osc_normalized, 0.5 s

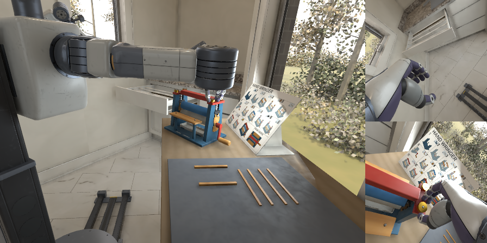R 525 -436 1057, 0 0 -100, 86 -51 0, 31, tips 15 24 124, 23 69 126, 6 69 125, -10 40 66, -21 39 60. L 471 350 1220, 0 0 -100, -98 -20 0, 42, tips 15 -18 125, 21 -75 125, 4 -76 125, -12 -76 122, -27 -78 109. Base. Camera -301 -707 1258, 83 43 -35, 47 -88 4

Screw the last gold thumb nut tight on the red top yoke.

[0.007, 0.011, 0.007, 0.003, 0.010, 0.009, 0.50, 0.001, 0.031, 0.000, 0.001, -0.035, 0.002, 0.000, -0.031, -0.004, 0.000, 0.000, 0.000, 0.000, 0.000, 0.000, 0.000, 0.000, 0.000, 0.000, 0.000, 0.000, 0.12, 0.000, 0.000, 0.000, 0.000, 0.000, 0.000, 0.000, 0.000, 0.000, 0.000, 0.000, 0.000, 0.000, 0.000, 0.000, 0.000, 0.000, 0.000]
